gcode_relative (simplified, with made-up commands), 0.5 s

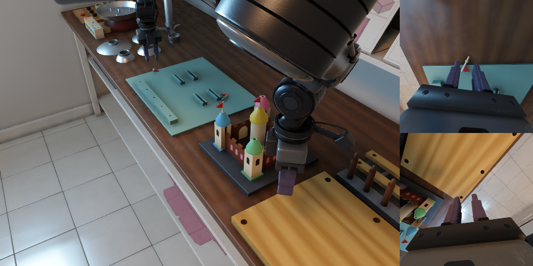R 300 -339 221, 0 0 -100, -38 -93 0, 27. L 79 621 62, 0 0 -100, 99 13 0, 30. Base. Camera 67 -816 748, 11 78 -61, 98 -17 -4

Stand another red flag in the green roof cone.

T2 G91 G1 X-1.8 Y5.1 Z-16.7
